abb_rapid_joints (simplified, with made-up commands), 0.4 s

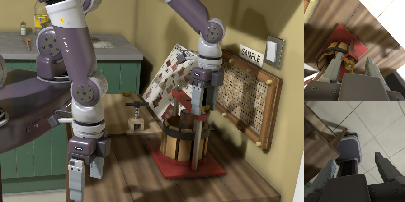R joints -7 -3 51 114 0 19 7, 312 -160 142, 0 0 -100, 0 -100 0, 94. L joints 3 27 21 80 0 52 -32, 509 213 229, -1 0 -100, -49 -87 0, 56. Torso joints 749. Base. Camera 630 -905 624, -23 92 -33, 96 26 7
T_ROB_R: MoveAbsJ [-6.7,-3.1,50.9,113.6,-0.2,18.7,6.9], v10, fine, tool0;
T_ROB_R: g_MoveTo 94.0;
T_ROB_L: MoveAbsJ [3.2,26.9,21.4,79.6,0.0,52.2,-32.5], v10, fine, tool0;
T_ROB_L: g_MoveTo 55.8;
Set_torso [748.7];
Set_base [0.0,0.0,0.0];

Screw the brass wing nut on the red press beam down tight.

T_ROB_R: MoveAbsJ [-6.7,-3.0,50.8,113.5,-0.2,18.7,6.9], v10, fine, tool0;
T_ROB_L: MoveAbsJ [4.9,25.5,22.1,81.3,0.1,51.3,-34.2], v40, fine, tool0;
Set_base [-0.1,0.0,0.0];
